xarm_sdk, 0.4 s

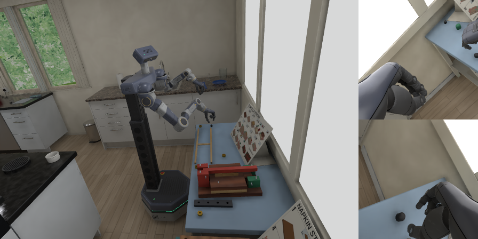R 505 121 63, 14 -11 -98, 82 56 5, 20, tips 15 22 124, 15 71 125, 6 44 75, -10 40 66, -21 39 60. L 414 357 245, 0 0 -100, -98 17 0, 0, tips 15 -41 124, 24 -50 125, 6 -50 125, -10 -41 61, -21 -40 55. Base. Camera 559 -1501 887, -19 88 -43, 98 14 -13
right.set_servo_cartesian([505.3, 121.1, 63.3, 177.1, 9.8, 123.8])
right.set_gripper_position(177)
right.move_thumb(14.6, 22.4, 124.5)
right.move_index(14.9, 70.9, 125.1)
right.move_middle(6.0, 44.0, 74.6)
right.move_ring(-9.8, 39.9, 65.9)
right.move_little(-21.5, 39.5, 59.9)
left.set_servo_cartesian([413.7, 356.9, 244.6, -179.8, 0.1, -100.0])
left.set_gripper_position(0)
left.move_thumb(15.0, -41.1, 123.8)
left.move_index(23.9, -50.0, 125.4)
left.move_middle(6.3, -50.1, 125.2)
left.move_ring(-10.0, -40.7, 61.1)
left.move_little(-21.2, -40.1, 54.9)
base.move(0.0, 0.0, 0.0)

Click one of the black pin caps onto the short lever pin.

right.set_servo_cartesian([505.8, 127.5, 48.7, 177.1, 9.8, 123.8])
right.set_gripper_position(176)
right.move_thumb(14.5, 22.5, 124.5)
right.move_index(14.6, 71.0, 125.0)
right.move_middle(5.9, 44.1, 74.7)
right.move_ring(-9.8, 40.3, 65.7)
right.move_little(-21.3, 39.5, 60.0)
left.set_servo_cartesian([413.9, 357.6, 244.3, -179.8, 0.1, -100.0])
left.move_thumb(15.0, -44.9, 122.5)
left.move_index(22.7, -47.9, 124.9)
left.move_middle(6.2, -48.3, 124.3)
left.move_ring(-10.7, -41.0, 61.5)
left.move_little(-21.5, -40.2, 55.2)
